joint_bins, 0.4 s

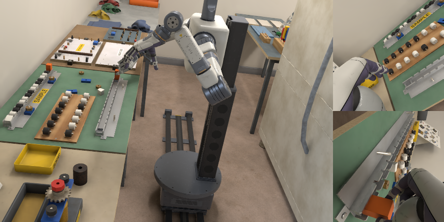R joints 52 35 -73 125 23 -57 -18, 500 3 54, 75 -2 -66, 0 100 -4, 18, tips 15 22 124, 15 65 126, 7 45 63, -10 42 56, -22 42 51. L joints -29 76 79 112 89 -103 9, 352 516 311, 0 0 -100, -100 0 0, 96, tips 15 12 123, 21 -106 124, 4 -106 125, -13 -107 122, -28 -104 102. Torso joints 674. Base. Camera 305 1784 813, -5 -88 -48, -99 -1 12

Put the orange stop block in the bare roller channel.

154 115 139 104 213 114 122 75 128 126 128 128 136 128 128 128 133 128 127 133 128 127 132 128 128 128 128 128 128 128 255 128 128 128 128 128 128 128 128 128 128 128 128 128 128 128 128 128 128 128
